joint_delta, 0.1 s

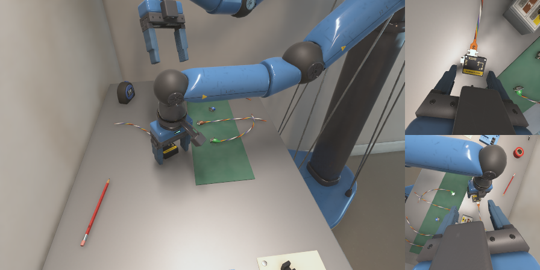R joints -21 60 61 30 -107 -82, 664 118 251, 1 51 -86, 91 36 22, 70. L joints 2 46 51 12 -94 -71, 702 197 19, 7 -20 -98, -94 -34 0, 72. Torso joints 646. Camera 751 702 491, -20 -74 -64, -96 29 -3

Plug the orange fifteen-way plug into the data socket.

R500499501500499500500 L500503539501460508500
